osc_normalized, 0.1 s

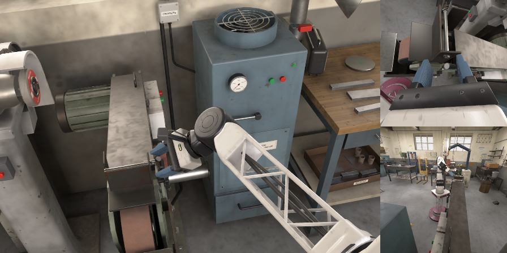R 536 -136 1227, 70 43 -57, 70 -58 41, 53. Camera 65 345 1909, 46 -61 -65, -82 -57 -5

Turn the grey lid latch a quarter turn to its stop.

[-0.002, 0.003, -0.008, -0.013, -0.005, 0.010, -0.11]
